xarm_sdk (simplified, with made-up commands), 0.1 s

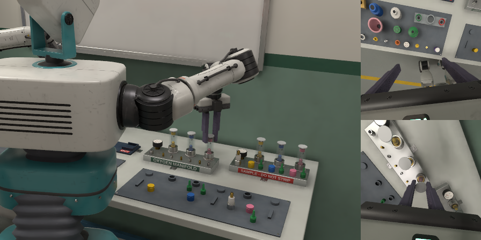R 553 -376 871, 0 0 -100, 53 -85 0, 31. L 366 142 1008, 0 0 -100, 0 -100 0, 128. Base. Camera -821 -373 1435, 94 8 -34, 9 -100 3
right.set_servo_cartesian([552.8, -376.4, 871.0, -180.0, 0.0, 32.1])
right.set_gripper_position(206)
left.set_servo_cartesian([366.0, 141.5, 1007.9, 180.0, 0.0, 0.0])
left.set_gripper_position(850)
base.move(0.0, 0.0, 0.0)

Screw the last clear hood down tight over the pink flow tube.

right.set_servo_cartesian([552.8, -376.4, 870.0, -180.0, 0.0, 32.6])
right.set_gripper_position(272)
left.set_servo_cartesian([366.2, 141.5, 1007.8, 180.0, 0.0, 0.0])
base.move(-0.1, 0.0, 0.0)
